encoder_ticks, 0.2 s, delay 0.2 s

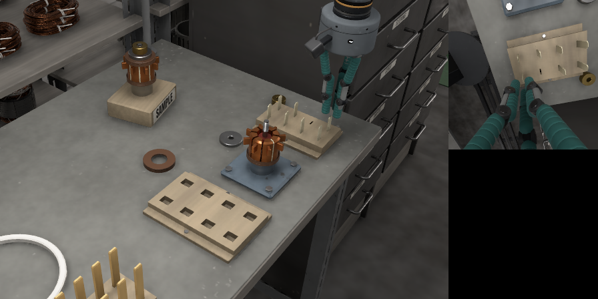R joints -31 56 31 115 -11 40 31, 500 -60 72, -1 0 -100, 91 41 -1, 12. Torso joints 736. Camera 247 849 689, 37 -69 -62, -86 -50 4
1692,2686,2402,3354,1926,2503,2401,12,736

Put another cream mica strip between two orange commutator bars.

1698,2679,2412,3344,1925,2511,2398,12,736
